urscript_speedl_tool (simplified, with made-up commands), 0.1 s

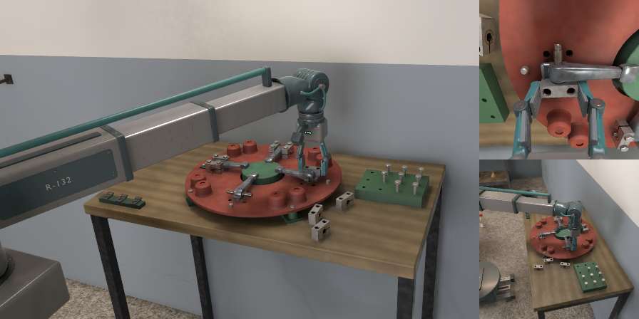R 138 588 1222, 0 100 0, -90 0 45, 49. Camera 1468, -4 41 91, 100 9 0

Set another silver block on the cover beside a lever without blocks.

speedl(in_tool([0.000, 0.000, 0.000, 0.00, 0.00, 0.00]), a=5)
rq_move(99)
